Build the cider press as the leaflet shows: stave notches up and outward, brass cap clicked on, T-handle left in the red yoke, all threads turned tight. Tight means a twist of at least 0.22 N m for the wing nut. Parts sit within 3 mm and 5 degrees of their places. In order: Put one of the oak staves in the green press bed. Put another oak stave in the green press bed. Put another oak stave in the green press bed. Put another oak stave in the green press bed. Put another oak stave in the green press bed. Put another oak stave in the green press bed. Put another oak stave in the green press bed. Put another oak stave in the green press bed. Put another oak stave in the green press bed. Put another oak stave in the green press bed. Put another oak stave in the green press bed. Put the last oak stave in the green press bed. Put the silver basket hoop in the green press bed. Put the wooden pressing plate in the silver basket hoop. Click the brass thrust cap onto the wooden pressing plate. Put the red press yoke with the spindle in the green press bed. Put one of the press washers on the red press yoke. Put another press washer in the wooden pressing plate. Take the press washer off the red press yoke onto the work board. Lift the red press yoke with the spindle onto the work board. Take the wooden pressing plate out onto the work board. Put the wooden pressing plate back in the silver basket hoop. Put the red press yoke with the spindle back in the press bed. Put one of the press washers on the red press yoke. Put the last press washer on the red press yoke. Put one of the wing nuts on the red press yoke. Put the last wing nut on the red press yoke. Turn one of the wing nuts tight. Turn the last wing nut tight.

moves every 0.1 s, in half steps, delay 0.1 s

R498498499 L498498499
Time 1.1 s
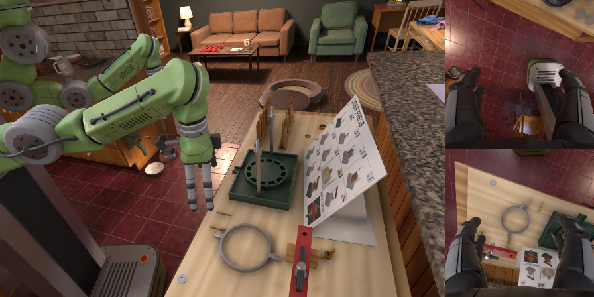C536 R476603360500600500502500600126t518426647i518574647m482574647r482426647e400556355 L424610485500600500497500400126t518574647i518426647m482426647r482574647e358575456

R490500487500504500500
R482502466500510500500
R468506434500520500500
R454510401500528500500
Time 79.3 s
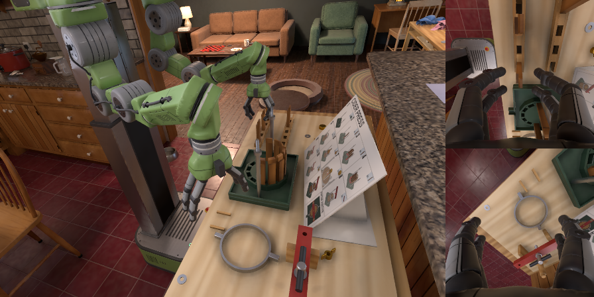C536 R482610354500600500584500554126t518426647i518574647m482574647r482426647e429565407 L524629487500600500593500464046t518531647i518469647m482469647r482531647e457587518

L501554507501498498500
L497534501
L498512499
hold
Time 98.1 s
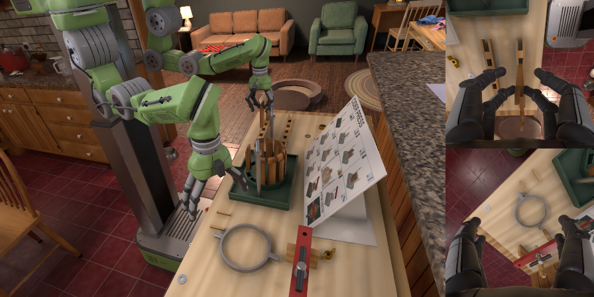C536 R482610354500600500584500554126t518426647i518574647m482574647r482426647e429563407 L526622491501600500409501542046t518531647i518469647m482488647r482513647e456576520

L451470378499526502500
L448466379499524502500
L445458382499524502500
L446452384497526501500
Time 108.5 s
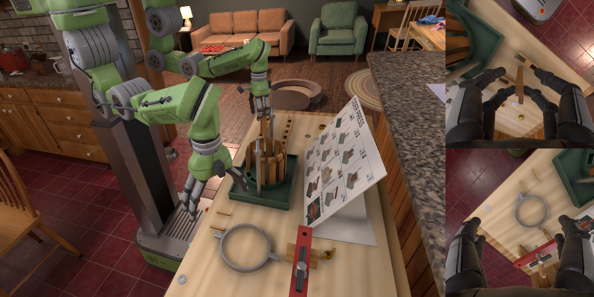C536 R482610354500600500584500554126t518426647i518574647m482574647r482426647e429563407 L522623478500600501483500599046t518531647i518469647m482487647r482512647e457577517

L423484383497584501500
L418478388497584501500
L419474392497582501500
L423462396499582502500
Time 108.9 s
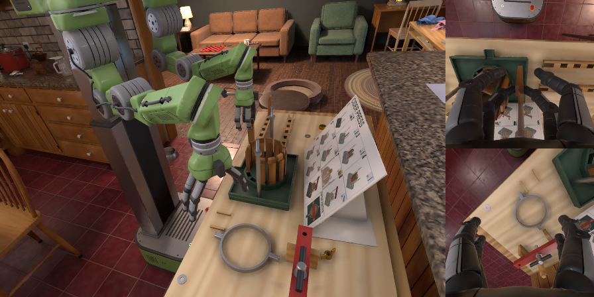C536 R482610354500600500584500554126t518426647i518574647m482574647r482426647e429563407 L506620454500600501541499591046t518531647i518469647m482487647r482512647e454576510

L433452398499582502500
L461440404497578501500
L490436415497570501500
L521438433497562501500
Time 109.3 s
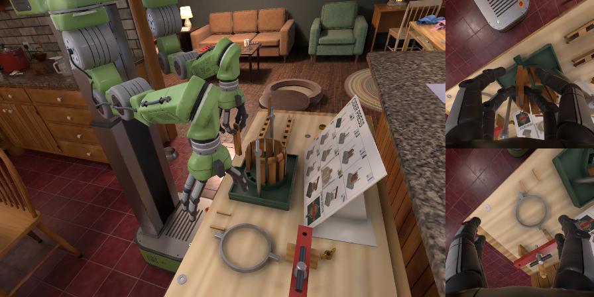C536 R482610354500600500584500554126t518426647i518574647m482574647r482426647e429563407 L495610434500600501584500555046t518531647i518469647m482487647r482512647e455571498

L542446455497554501500
L549460482498544499500e535466470
L545472502498532499500
L527486512498518499500
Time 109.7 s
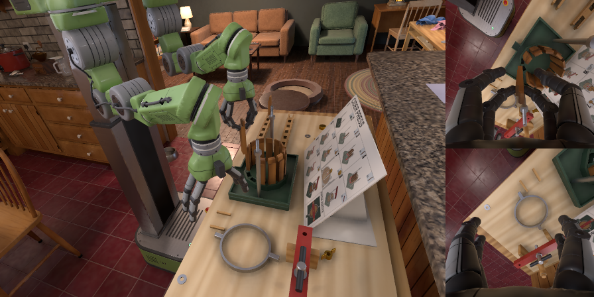C536 R482610354500600500584500554126t518426647i518574647m482574647r482426647e429563408 L503600425499600501598500521046t518531647i518469647m482487647r482512647e462562487

hold
hold
hold
L497524501499498497500e498512504
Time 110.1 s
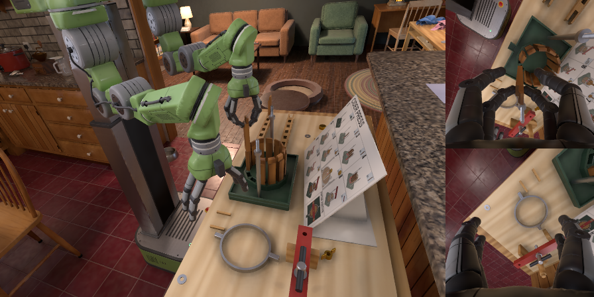C536 R482610354500600500584500554126t518426647i518574647m482574647r482426647e429563408 L505599426499600500599500516046t518531647i518469647m482487647r482512647e464561487

L498552499497498497500e492530508
L497584501
L497596501
L497596503
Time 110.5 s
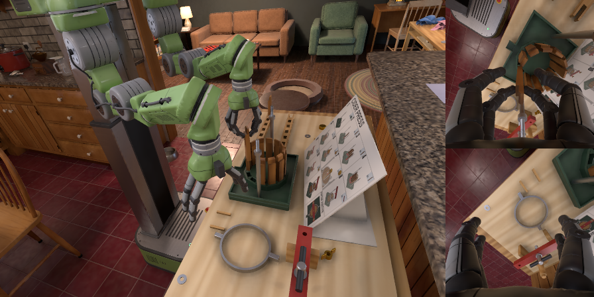C536 R482610354500600500584500554126t518426647i518574647m482574647r482426647e429564408 L505612426501600500599499517046t518531647i518469647m482487647r482512647e463566488

L498584504
L499562502
L499546502
L499536502
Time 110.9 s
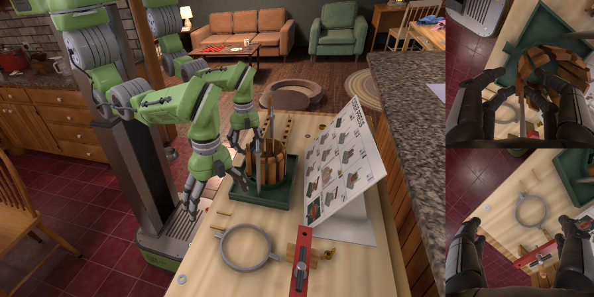C536 R482610354500600500584500554126t518426647i518574647m482574647r482426647e429563408 L505628425500600500599500517046t518531647i518469647m482487647r482512647e462576489

L498532504
L498520504
hold
hold
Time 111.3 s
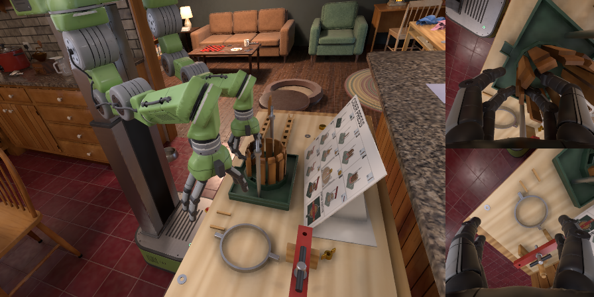C536 R482610354500600500584500554126t518426647i518574647m482574647r482426647e429563408 L505633425501600499599499517046t518531647i518469647m482488647r482512647e461580489

hold
Lm500508497r500492497
L498500504m500501500r500499500
L498498504t500501500i500499500m500499500r500501500
L498494504t500502500i500498500m500498500r500501500
L498474504t500503500i500497500m500498500r500502500
L499452502t500504500i500496500m500498500r500503500
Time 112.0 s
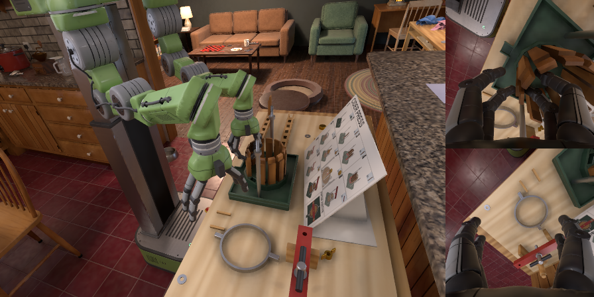C536 R482610354500600500584500554126t518426647i518574647m482574647r482426647e429563407 L505633426501600499599499517048t518532647i518468647m482486647r482514647e461580490

L507430505500502500500m500492500r500508500
L519418513500506500500t500501500i500499500m500487500r500513500
L547416527500516500500t500498500i500502500m500486500r500514500
L574426541502524501500t500497500i500503500
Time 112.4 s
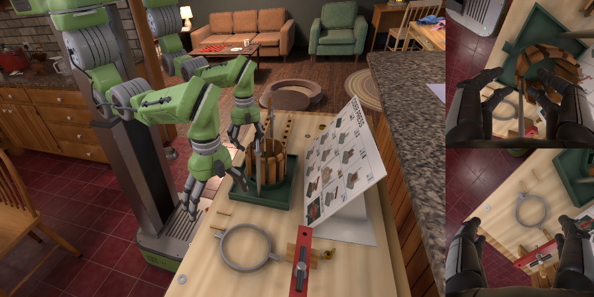C536 R482610354500600500584500554126t518426647i518574647m482574647r482426647e429563408 L507620426501600499599499515055t518536647i518465647m482478647r482522647e463573489

L592438558502532501500t500496500i500504500
L595452572500534500500
L577468588500530500500
L553482602500522500500e517486547
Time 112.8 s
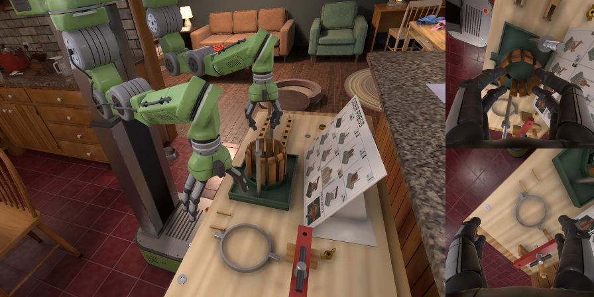C536 R482610354500600500584500554126t518426647i518574647m482574647r482426647e429563408 L524607436500600499600500495047t518532647i518468647m482469647r482531647e472566491

L531496618501516498500
L519504631501512498500
L517518636502510501500
L519520635502508501500
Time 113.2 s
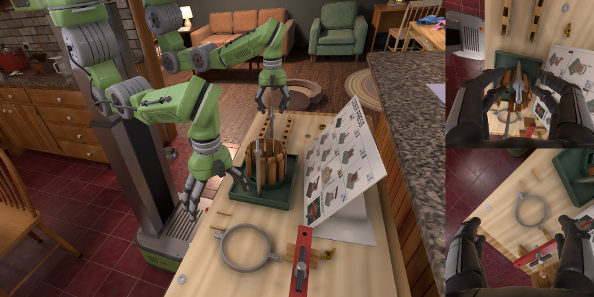C536 R482610354500600500584500554126t518426647i518574647m482574647r482426647e428563408 L533606459500600499598499482046t518531647i518469647m482469647r482531647e472566503

L520528633502506501500
L520528633503506499500
L517528634503508499500
L515524635502508501500
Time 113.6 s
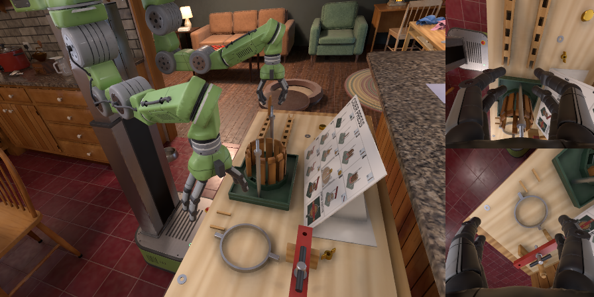C536 R482610354500600500584500554126t518426647i518574647m482574647r482426647e429563408 L538611486500600499597500477046t518531647i518469647m482469647r482531647e469572515

L515524635502508501500
L517522636503506499500
L517524634503506499500
L516526632503508499500
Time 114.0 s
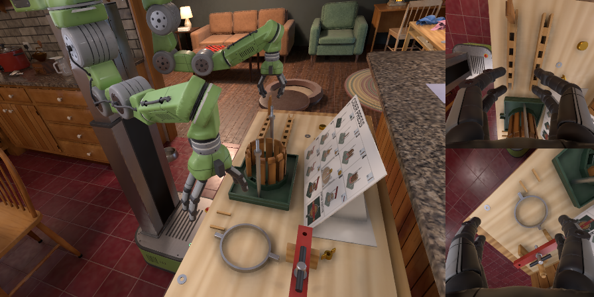C536 R482610354500600500584500554126t518426647i518574647m482574647r482426647e429563408 L541616514500600499596500471046t518531647i518469647m482469647r482531647e469577525

L516534627503508499500
L515544616503506499500
L510556585503504499500
L505566553501504498500
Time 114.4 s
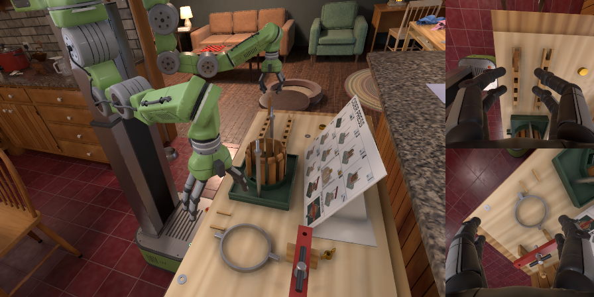C536 R482610354500600500584500554126t518426647i518574647m482574647r482426647e429563408 L545623539500600500594500466046t518531647i518469647m482469647r482531647e472583533

L501566522501502498500
L500558504
L499536497
hold
